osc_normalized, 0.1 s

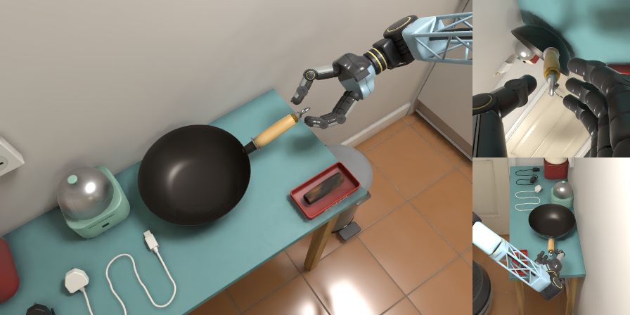R 755 106 132, -39 85 -35, -64 -52 -57, 40, tips 0 -33 176, 30 30 178, 0 31 178, -30 30 178. Base. Camera 189 244 894, 50 5 -86, -3 -100 -7

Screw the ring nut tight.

[0.000, 0.000, 0.000, 0.107, -0.233, 0.097, 0.46, 0.000, 0.000, 0.000, 0.000, 0.000, 0.000, 0.000, 0.000, 0.000, 0.000, 0.000, 0.000, 0.000, 0.000, 0.000]
